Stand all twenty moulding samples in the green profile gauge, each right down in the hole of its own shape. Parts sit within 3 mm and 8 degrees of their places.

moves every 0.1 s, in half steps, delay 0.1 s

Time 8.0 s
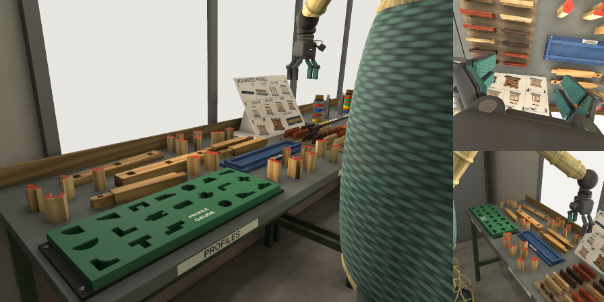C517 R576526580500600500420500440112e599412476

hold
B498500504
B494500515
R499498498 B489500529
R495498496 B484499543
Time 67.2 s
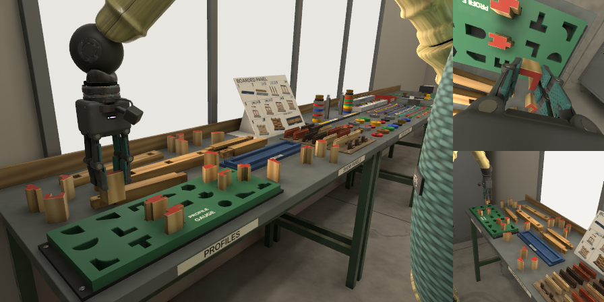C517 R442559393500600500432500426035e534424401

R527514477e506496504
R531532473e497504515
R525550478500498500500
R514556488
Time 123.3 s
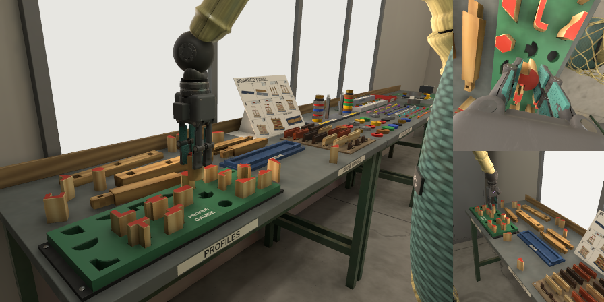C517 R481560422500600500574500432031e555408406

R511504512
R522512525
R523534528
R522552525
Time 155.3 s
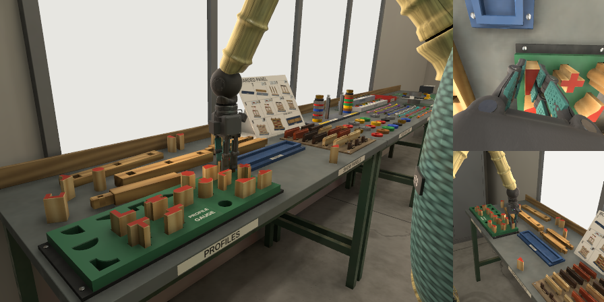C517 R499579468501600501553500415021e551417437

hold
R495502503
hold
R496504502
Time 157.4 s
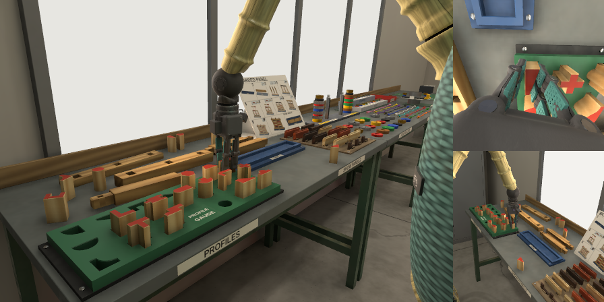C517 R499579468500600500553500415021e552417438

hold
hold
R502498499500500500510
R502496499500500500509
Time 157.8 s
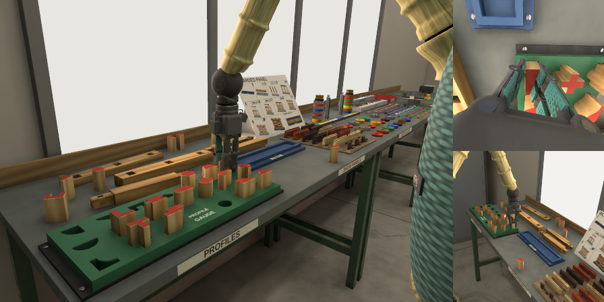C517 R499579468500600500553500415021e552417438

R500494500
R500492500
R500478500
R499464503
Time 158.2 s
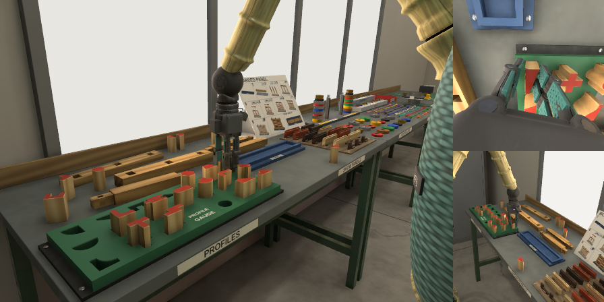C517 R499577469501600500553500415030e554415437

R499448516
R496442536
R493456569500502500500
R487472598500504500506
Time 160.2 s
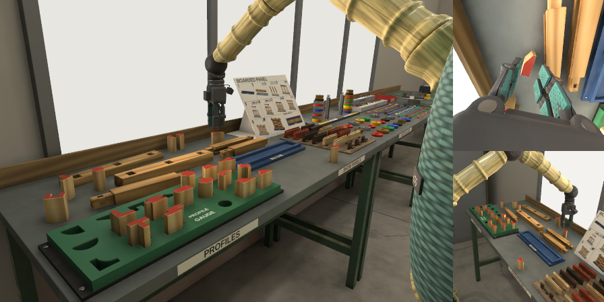C517 R488569561500600500541500409036e556447486

hold
hold
hold
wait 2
R498496496
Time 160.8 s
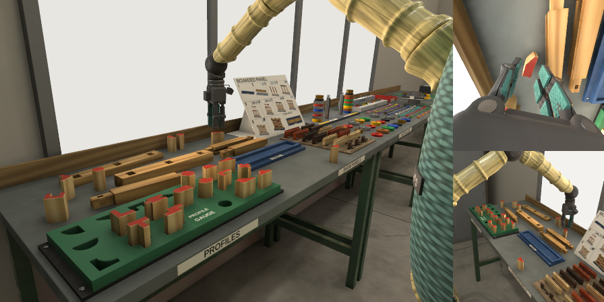C517 R488569561500600500541500409036e556447486

hold
hold
hold
R499512498
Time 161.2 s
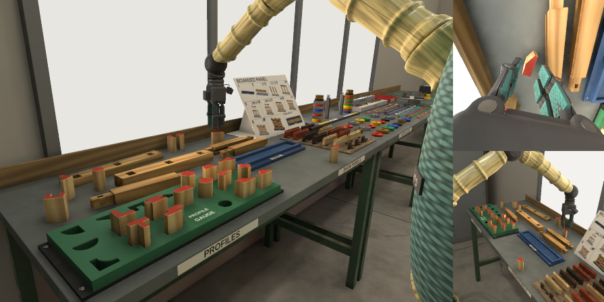C517 R488569561500600500541500409036e556446485

R499528498
R499542498
R499546498
R501536497
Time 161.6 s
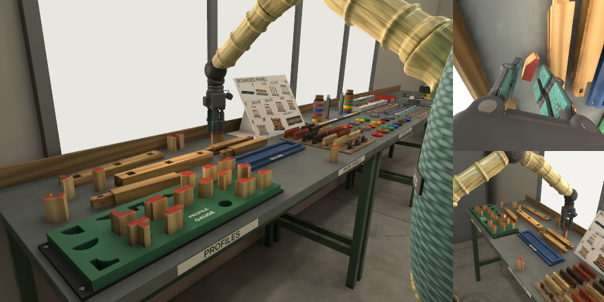C517 R487577561500600500541500409036e554451487

R499522498
R499508498
hold
hold
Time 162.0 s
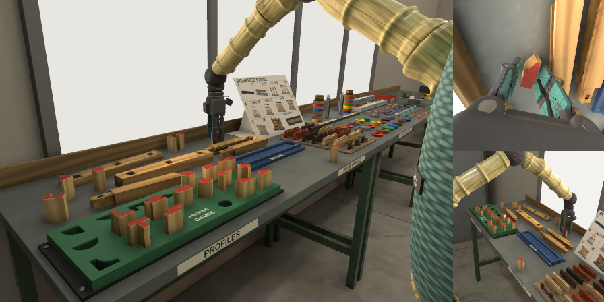C517 R488581561500600500541500409036e554452488

hold
R499498498500500500477
hold
hold
hold
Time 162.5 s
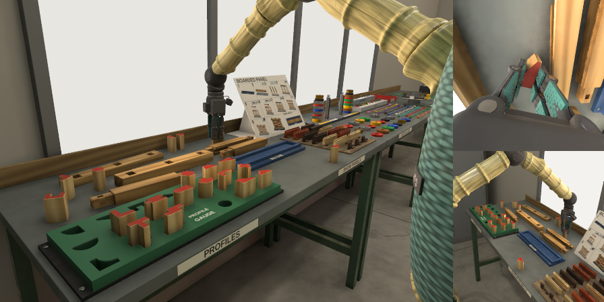C517 R487581561500600500541500409019e554452488

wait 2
R500488500500500500490
R500470500
R501444497
R499418494
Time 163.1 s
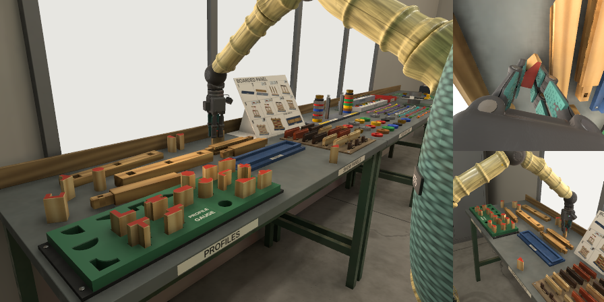C517 R487576561500600500541500409019e555449487

R494412471
R485424436
R479448405500496500500e496440435
R475468389500492500500e490446431
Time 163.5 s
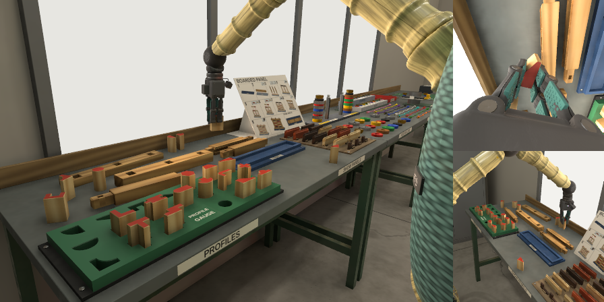C517 R485559551499600501542501409019e557436476

R472482384499490498500
R472490384499490498500
R472496379497490499500
R473496381498488501500
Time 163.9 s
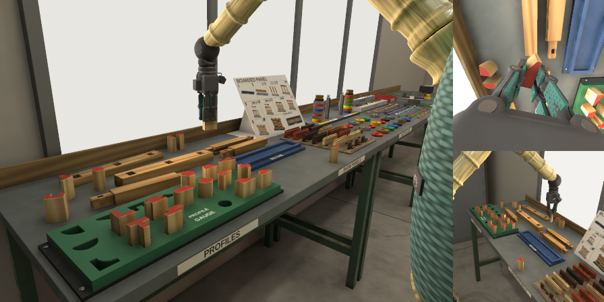C517 R479556526500600501548501412019e555427462

R471498382498488501500
R471498382500490500500
R471500382500490500500e481478436
R470502380497488499500e482482438
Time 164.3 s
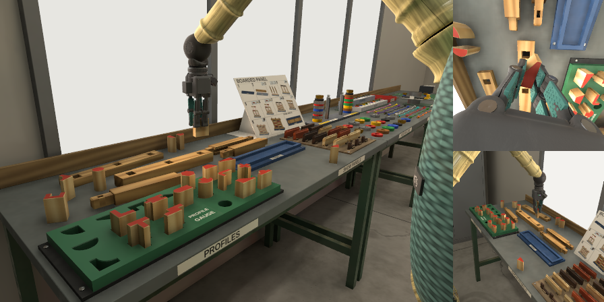C517 R474556503500600501555501416019e553422451

R472502384497488499500
R472504384500488500500
R473504381500488500500
R471502382498490501500
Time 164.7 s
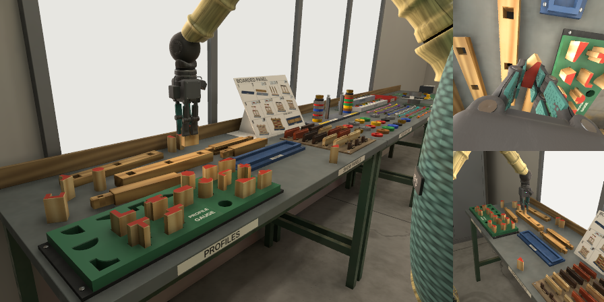C517 R467557473500600501563501422019e548418433

R472504384498490501500
R472504384498488501500e483496437
R471506382498488501500
R471506382500490500500
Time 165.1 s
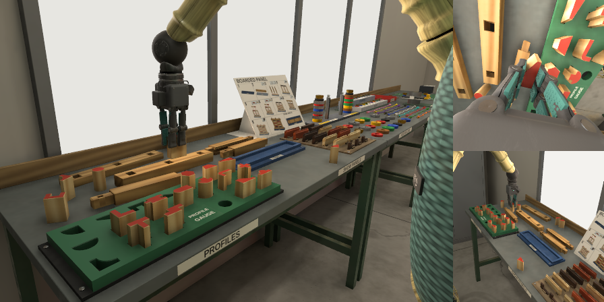C517 R461558447500600500569501428019e545417419

R473506390500492500500
R476506400498494501500
R481504422
R488502450
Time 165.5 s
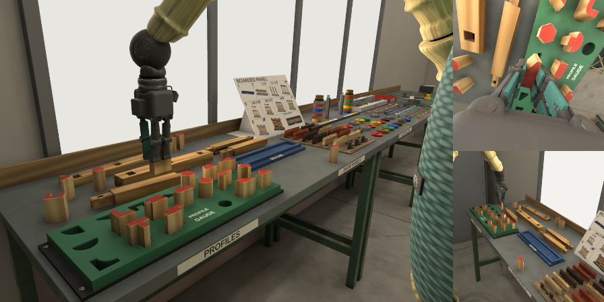C517 R456559426500600501573501432019e542418409

R494500476
R498500492
hold
R500500500
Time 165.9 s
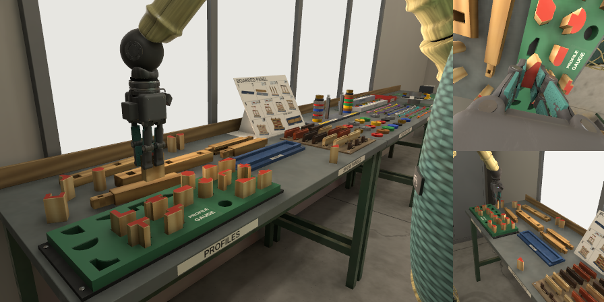C517 R455559419500600500573500432019e541418405

hold
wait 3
R501500502
hold
hold
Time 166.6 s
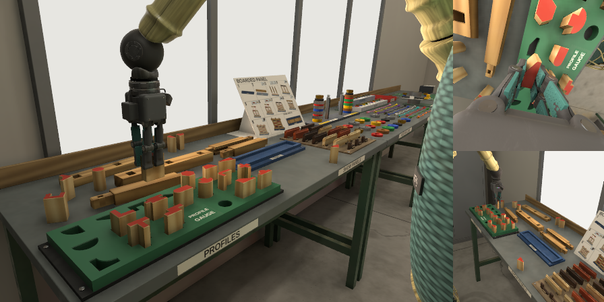C517 R455559419499600500573500432019e541418406

hold
R513506512
R523514524e503498510
R527534527
R522552520
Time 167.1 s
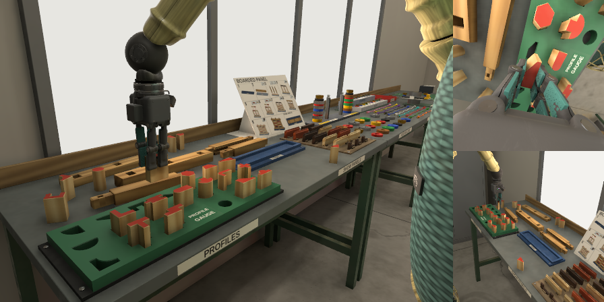C517 R458562422499600500573500432019e541418408

R511556512
R503546505
R502536499
R502528499
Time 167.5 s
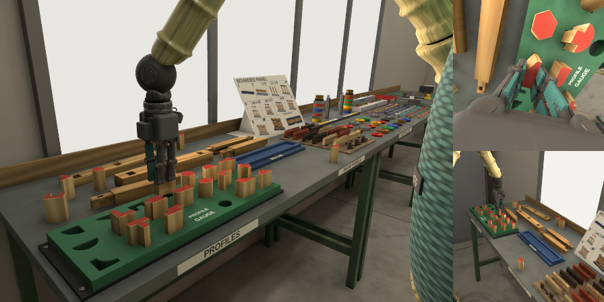C517 R460573424500600500573500432019e536423411

R501528502
R501526502
R501514502
hold
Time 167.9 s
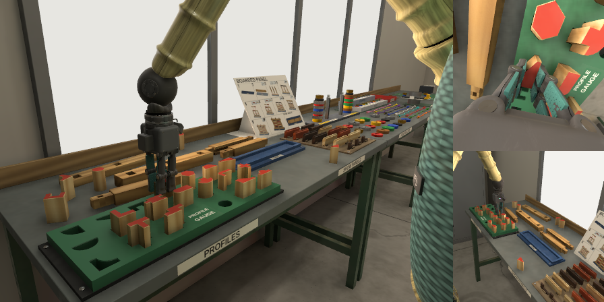C517 R460578424499600499573500432019e533425411

hold
R503502501502500499510
R503500501502500499509
R501498502
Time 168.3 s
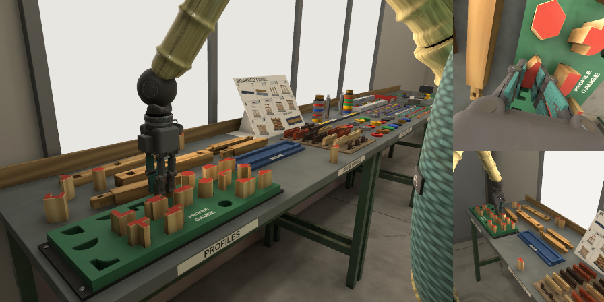C517 R460579424500600500573500432027e533425411

R500490500
R499476498
R501460502
R499446521
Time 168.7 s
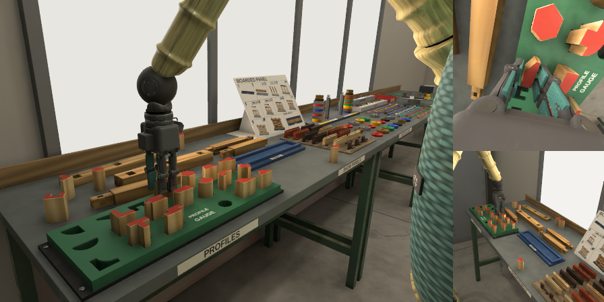C517 R460575424500600500573500432028e536423410

R499442546e530476519
R496456581500502500500e523488540
R496476606500504500513e511502562
R493488618499506498500e503510572
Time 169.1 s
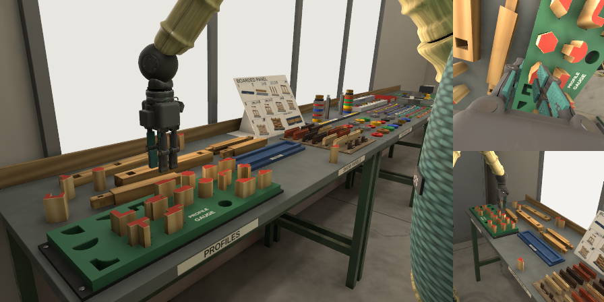C517 R459564438499600501573501431028e541420419

R494492620500506500500e500516570
R494494620500506500500e501518567
R496496619500506500500
R494498620502506499500
